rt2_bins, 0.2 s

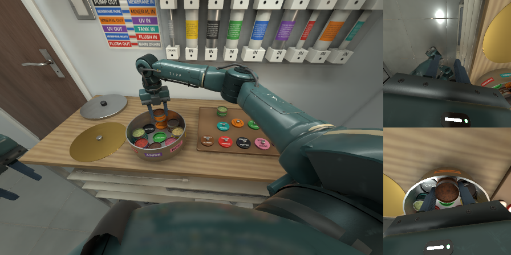R 575 -106 894, 0 -1 -100, -16 -99 1, 50. L 383 265 949, -1 0 -100, 71 -70 0, 36. Base. Head -26 44. Camera 103 -36 1253, 64 -31 -70, -44 -90 0

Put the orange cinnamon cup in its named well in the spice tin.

0 128 128 108 128 128 128 161 128 128 128 128 128 128 172 128 128 128 128 128
